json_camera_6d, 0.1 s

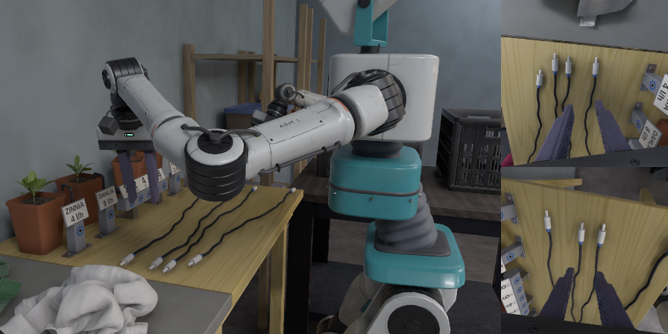R 8 -12 1408, -41 90 -10, 89 39 -22, 36. L -227 61 912, 2 88 47, -100 0 6, 36. Base. Camera 413, 1 -97 -23
{"right": {"position": [0.008, -0.012, 1.408], "rotation": [0.166, 0.179, 0.970, 0.895, 0.386, -0.224], "gripper": 0.036}, "left": {"position": [-0.227, 0.061, 0.912], "rotation": [-0.053, 0.468, -0.882, -0.998, -0.004, 0.058], "gripper": 0.036}, "base": [0.000, 0.000, 0.000]}

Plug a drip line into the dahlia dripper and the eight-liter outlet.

{"right": {"position": [-0.011, -0.005, 1.417], "rotation": [0.193, 0.083, 0.978, 0.912, 0.353, -0.210], "gripper": 0.036}, "left": {"position": [-0.233, 0.074, 0.914], "rotation": [-0.073, 0.397, -0.915, -0.997, -0.019, 0.072], "gripper": 0.036}, "base": [0.000, 0.000, 0.000]}
